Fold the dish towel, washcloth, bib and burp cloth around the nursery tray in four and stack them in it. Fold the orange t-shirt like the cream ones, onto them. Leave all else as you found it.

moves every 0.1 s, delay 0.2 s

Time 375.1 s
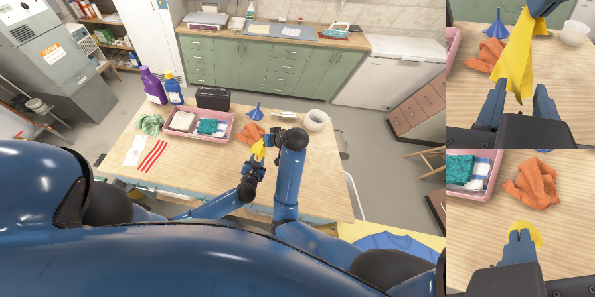C558 R549643348489580559598500518002e555651256 L543664334538537585591500459037e449655252

L500499500500500500463
hold
hold
hold
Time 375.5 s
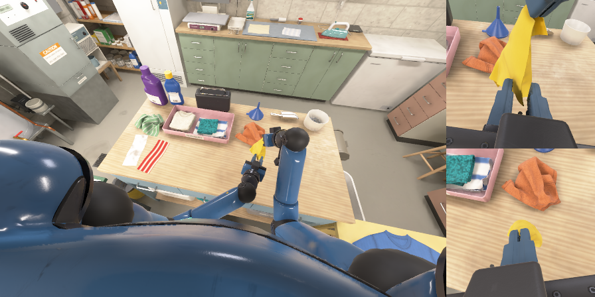C558 R549643348489580559598500518002e555651256 L543663335538538584591500459008e450655252

hold
hold
hold
hold
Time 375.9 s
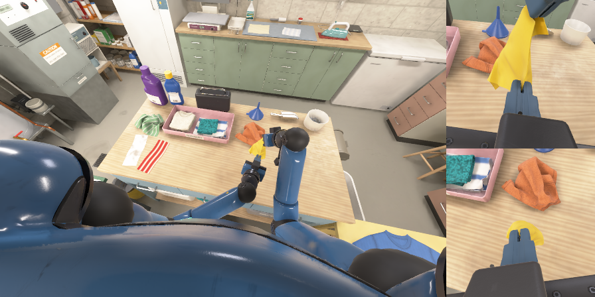C558 R549643348489580559598500518002e555651256 L543663334538538584591500459002e449655252

hold
hold
hold
hold
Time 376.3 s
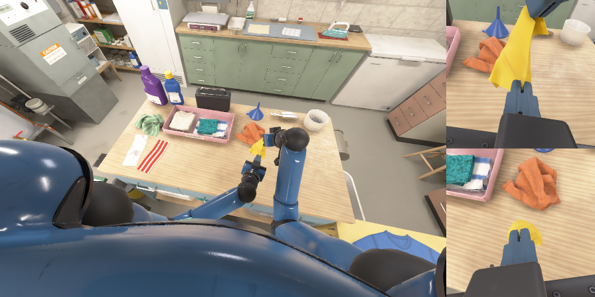C558 R549643348489580559598500518002e555651256 L543663334538538584591500459002e449655252

hold
hold
hold
hold
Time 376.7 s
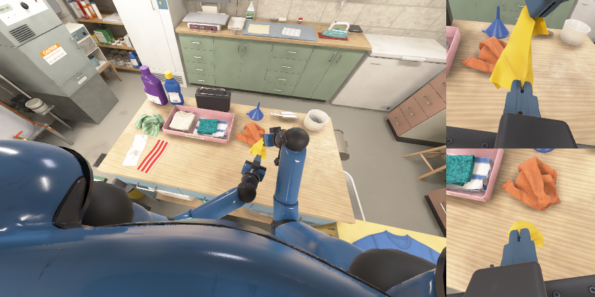C558 R549643348489580559598500518002e555651256 L543663334538538584591500459002e449655252

hold
hold
hold
hold
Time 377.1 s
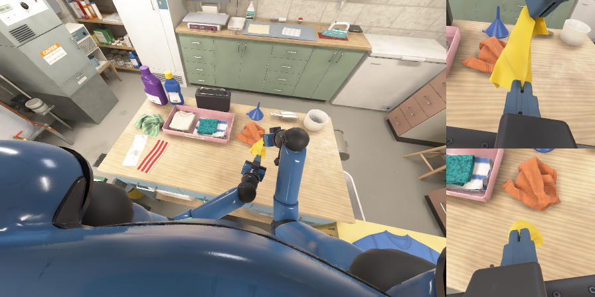C558 R549643348489580559598500518002e555651256 L543663334538538584591500459002e449655252

hold
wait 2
R500499500500500500528
hold
hold
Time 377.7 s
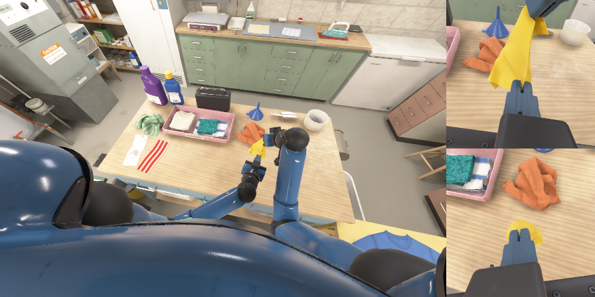C558 R549642348489580559598500518003e555651256 L543663334538538584591500459002e449655252

hold
hold
hold
R502500499501500500500 L498499501499501500500
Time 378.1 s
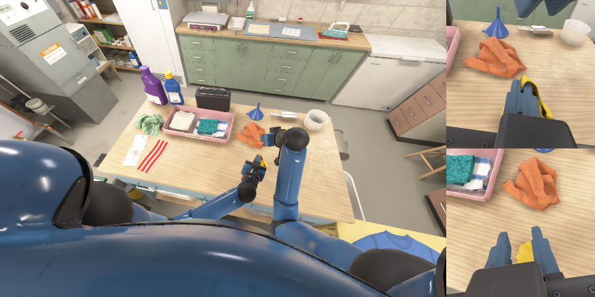C558 R549642348489580559598500518030e555651256 L543663334538538584591500459002e449655252

R506501498502499500500 L496497503498503501500
R510501496502497500503 L494495504496505503500
R512501496502496501500 L493494505495506504500
R513502496503496501504 L493493506495506504500
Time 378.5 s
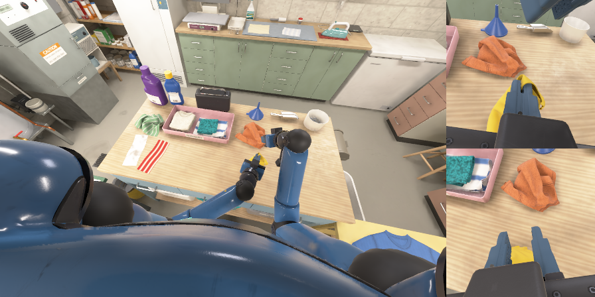C558 R551643347488578561598500520030e556652254 L542662336541542581589500455002e449655252

R514503495503496501500 L493493507495507504500
R514503495503496501503 L492493507494508504500
R514503495504496501500 L492492507494508504500
R513504494504495501500 L492491507494508505500
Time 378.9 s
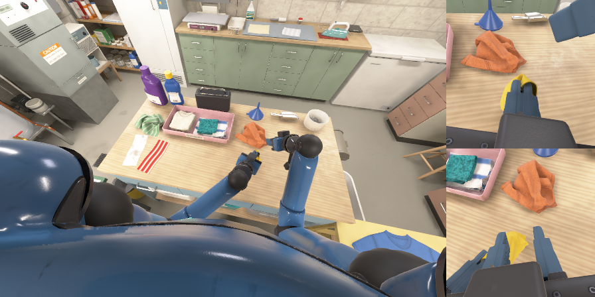C558 R558644345481575564596501527036e558653249 L538659339547552571583501444002e449655252

R512505494503495501500 L492492507493508505500
R510505495503495501504 L493493507493509505500
R508505496504495501500 L494492508493510506500
R506507496504495501500 L494493508493510507500
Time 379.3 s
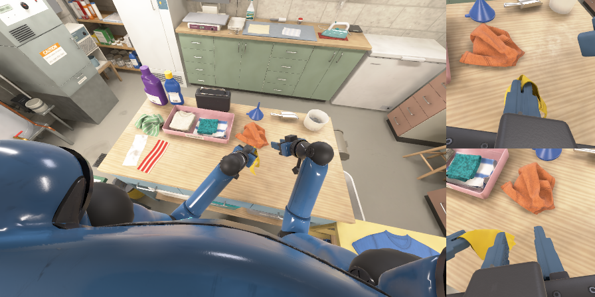C558 R563646342475571566594501535040e559654244 L535655342552562559574501433002e454655256

R505507496505495502500 L495493508495509508500
R504507495505495503500 L495493509499508509500
R503507495504495503500 L496493509501508510500
R502508495504495502504 L496493509503508511500
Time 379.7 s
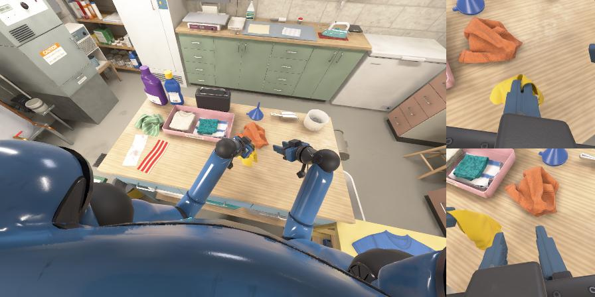C558 R565649341468566568591501541040e559655239 L533653345551571549565505424002e460654264

R502509495505495502500 L496493510504508512500
R502509495505495503505 L496493510503508512500
R501510495504495503500 L496493510503508511500
R501510496504495503506 L496494510504508511500
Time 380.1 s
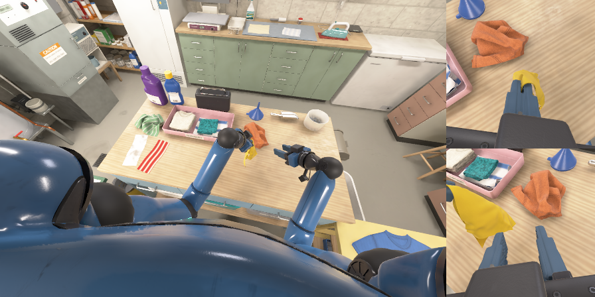C558 R566654338459559570587502549045e558655234 L531649350543578546551521417002e465652272

R501510495504495503500 L496494510504507511500
R501511495504495502500 L497494509503507511500
R501511495505495502500 L498494508503507510500
R500510495504495503500 L498495508503507510500
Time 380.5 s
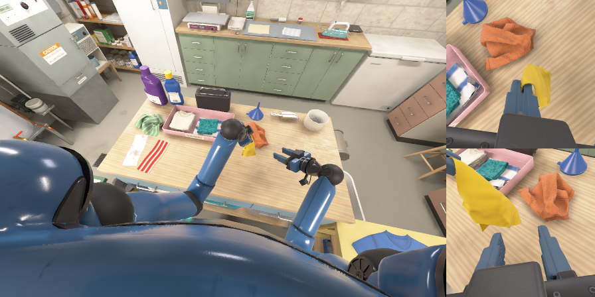C558 R567658336452553570583502555046e556655231 L529647354536581546539532413002e470649278

R499511495503496503500 L498496509503507510500
R499511496504496502503 L499496508503506509500
R499510496504496502500 L499496507503506508500
R499509496503497502500 L499496506502506508500
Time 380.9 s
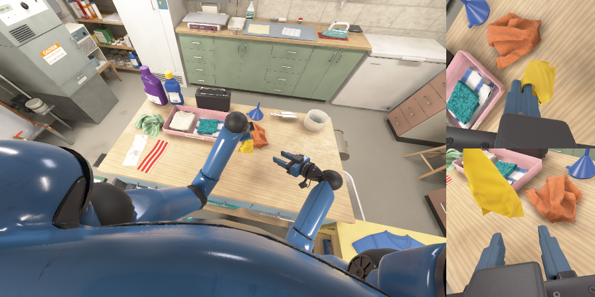C558 R566663334445546569579501562046e555655229 L529645358528584546522541412002e474647283

R499509496503497501500 L499497506502505507500
R499508497503497501504 L500497506502505506500
R499507497502497502500 L500498505502504506500
R499505498501498501500 L500499503502503504500
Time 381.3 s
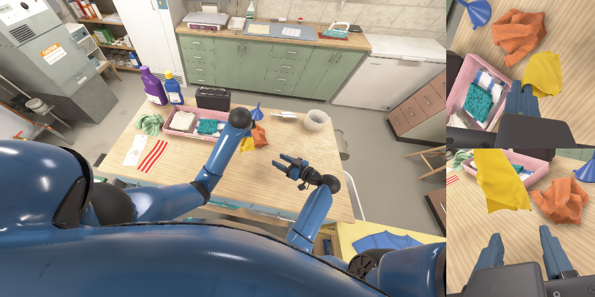C558 R566667333440542569576500566050e554655229 L528644361522586547511545412002e476645286

L500499501501501502500
L500499500
R500500499
hold
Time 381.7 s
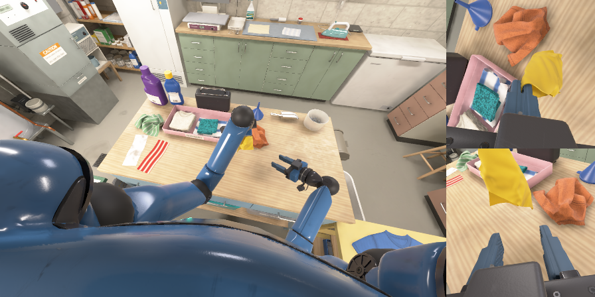C558 R566668332439541568575500566050e554655229 L528644362520586547508547412002e477644286

hold
hold
hold
hold
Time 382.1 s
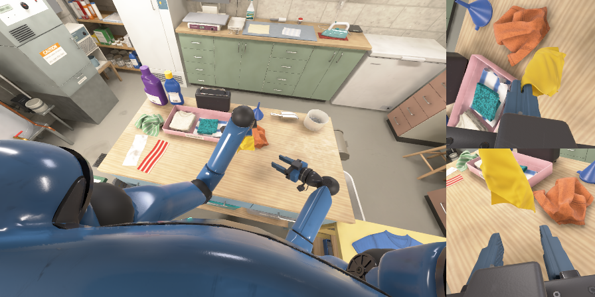C558 R566668332439541568575500566050e554655229 L528644362520586547508547412002e477644286

hold
hold
hold
hold
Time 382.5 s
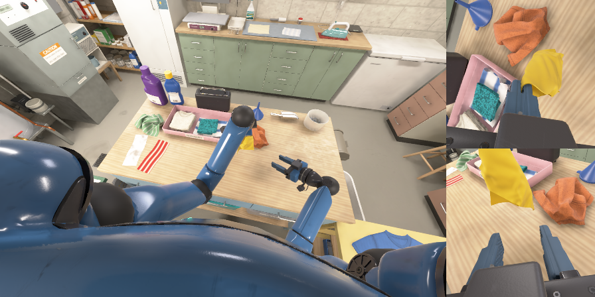C558 R566668332439541568575500566050e554655229 L528644362520586547508547412002e477644286

hold
hold
hold
hold
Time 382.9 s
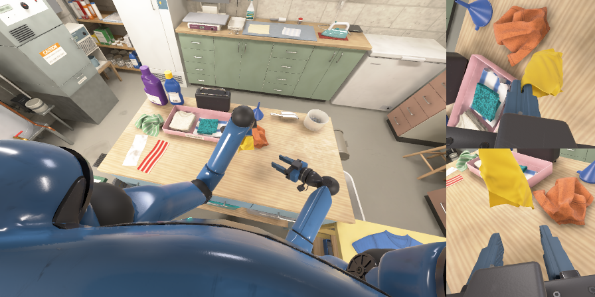C558 R566668332439541568575500566050e554655229 L528644362520586547508547412002e477644286

hold
hold
hold
hold
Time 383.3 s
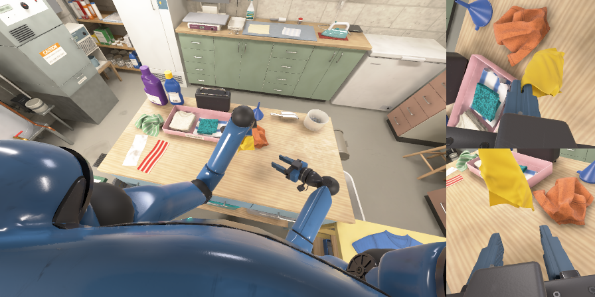C558 R566668332439541568575500566050e554655229 L528644362520586547508547412002e477644286

hold
hold
hold
hold
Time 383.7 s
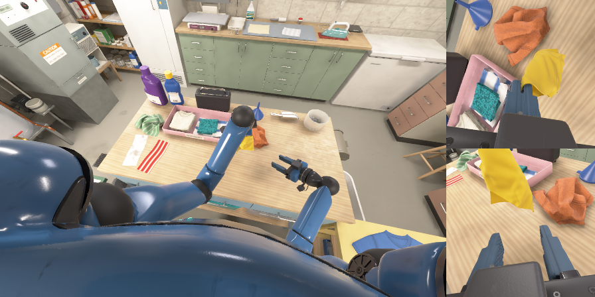C558 R566668332439541568575500566050e554655229 L528644362520586547508547412002e477644286

hold
hold
hold
hold
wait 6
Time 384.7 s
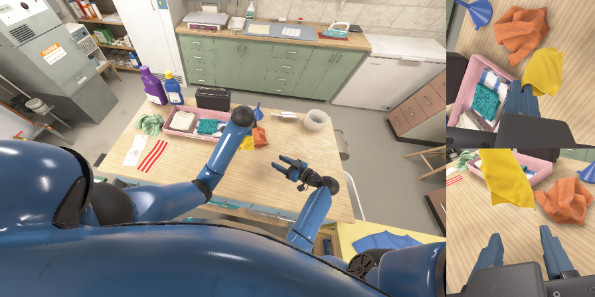C558 R566668332439541568575500566050e554655229 L528644362520586547508547412002e477644286

hold
hold
hold
hold
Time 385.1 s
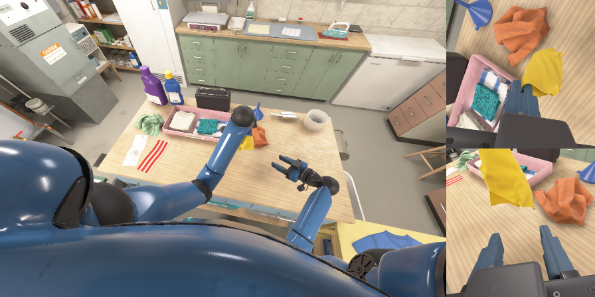C558 R566668332439541568575500566050e554655229 L528644362520586547508547412002e477644286

hold
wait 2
R498500500500501500500 L500500501499498498500
R497500501500502500500 L500500501497495496500
R496500501500503500500 L501500501496493496500
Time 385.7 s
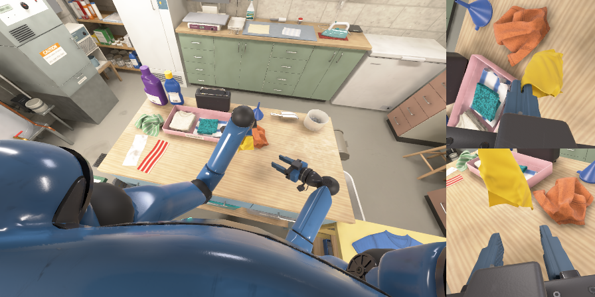C558 R566668332440541568575500566050e554655228 L528644362521586547509546412002e477644286

R495500501501503500500 L501500502496492496500
R495500501501503500500 L501500502496491495500
R495500501500503501500 L501500501496490494500
R495500501500503501500 L502500501495489494500
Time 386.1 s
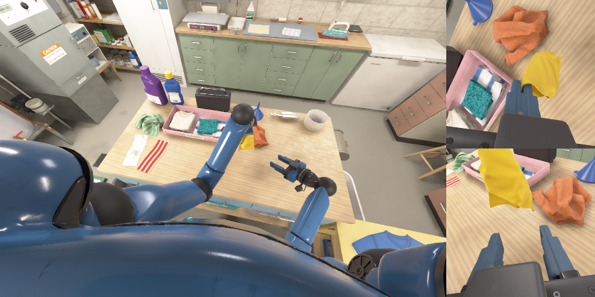C558 R564669333442540571578500563050e552655226 L529644363521587544522540411002e478643288

R494499501501504500500 L502500502495489493500
R494500501501504500500 L502500502494489493500
R494500501500504500500 L502500502494488493500
R494500502500504500500 L502499502494487493500
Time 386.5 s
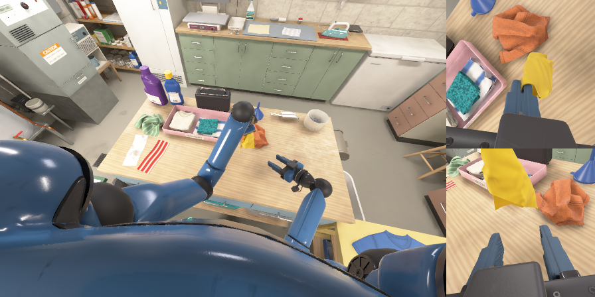C558 R561669333446540574581500559050e550655222 L530644363523588542540530413002e478642290

R494500502500505500497 L502500502494487492500
R493500501500505500497 L503500502494487492500
R493500501501505500500 L503499502494487492500
R493500501501504500500 L503499502494487492500
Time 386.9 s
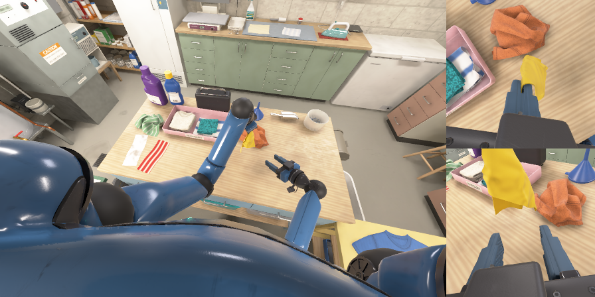C558 R559669334452540578585500553050e549654218 L531644364525589538559517421002e479641292

R493500501501504501500 L503500502493486492500
R493500502500505501500 L503500502493486492500
R493501502500505500500 L503500502493486492500
R493500501501505500500 L503500502494485493500
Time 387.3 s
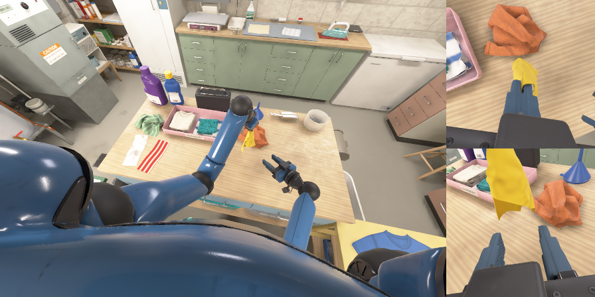C558 R556669335457539581588500547047e549653214 L532644366528590534576501435002e479640294

R493500501501505500500 L503500502495484495500
R493500501500505500500 L503500502496483497500
R493500501500505500500 L502500502497483499500
R493500501501505500500 L502500502497483499500
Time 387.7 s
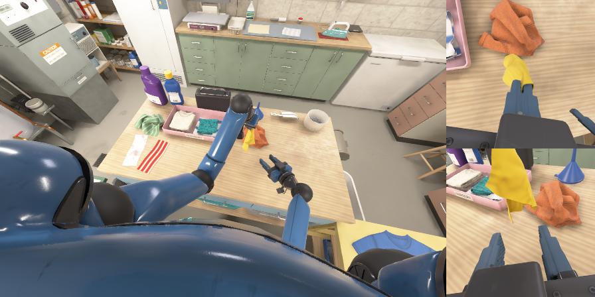C558 R552669336464538585592500539047e549653210 L534644367528590534590488458002e480639295

R493500501501505500500 L502500502496483499500
R493500501500504501500 L503500502496484499500
R494500502500504501500 L503500502497484499500
R494500501500504500500 L502500501497485499500
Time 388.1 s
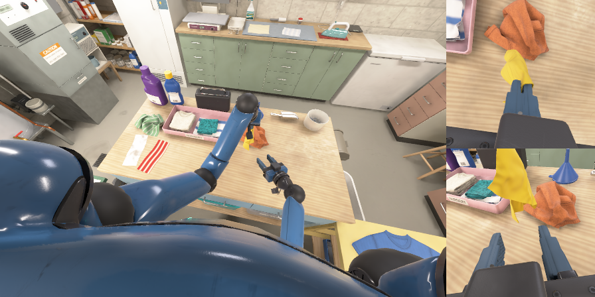C558 R549669336470538588595500532047e551652207 L535644368520591535597485483002e483637296

R493500501501504500500 L502500501497485499500
R494500501501504500500 L503500501497486499500
R495500500500504500500 L503500501497487499500
R495500500500504500500 L502500501497487499500
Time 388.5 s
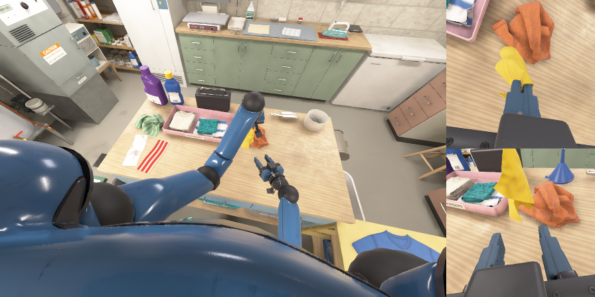C558 R546669337475537590596500527047e553651205 L536644368514593535598483505002e486635297

R495500501500503500497 L502500501497488500500
R495500501500503500497 L502500500497489500500
R495500501500503500497 L502500500498490499500
R496500501501503500500 L502499500499491499500
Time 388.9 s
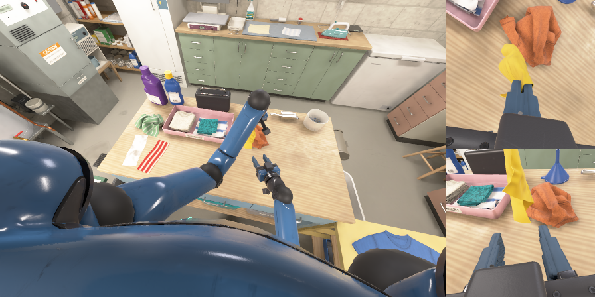C558 R544670337480537591598500521047e556651204 L537645369508594532596483524002e489632298

R497499500 L502499500498492500500
R498499500 L501500500499495500500
hold
hold
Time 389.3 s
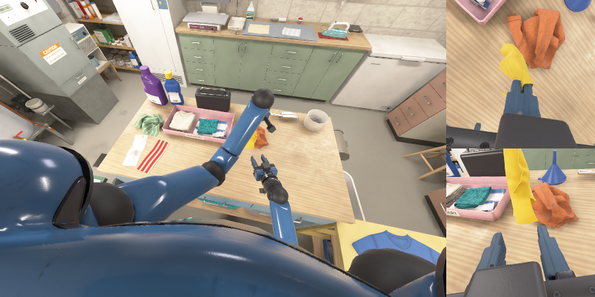C558 R543669338483536592598500518044e557651204 L538645369505595531591483537002e490631299

hold
hold
hold
hold
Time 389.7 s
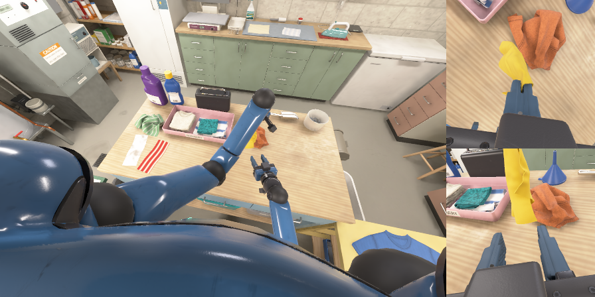C558 R543669338483536592598500518044e557651204 L538645369505595531591483537002e490631299

hold
hold
hold
hold
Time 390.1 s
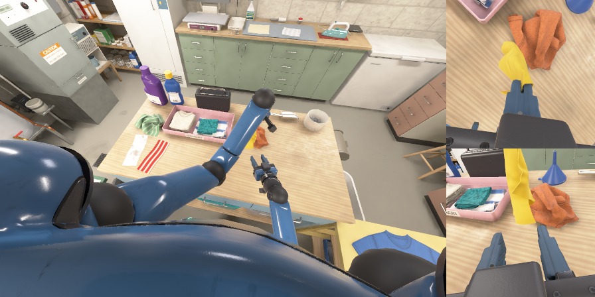C558 R543669338483536592598500518044e557651204 L538645369505595531591483537002e490631299

hold
hold
hold
hold
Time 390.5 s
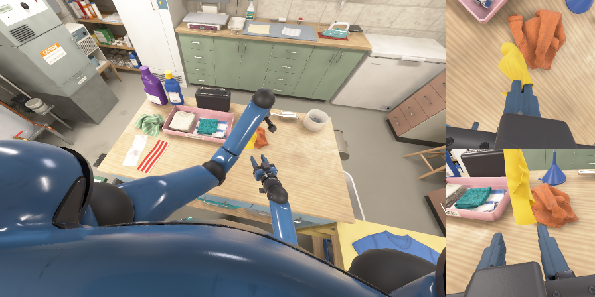C558 R543669338483536592598500518044e557651204 L538645369505595531591483537002e490631299

hold
hold
hold
hold
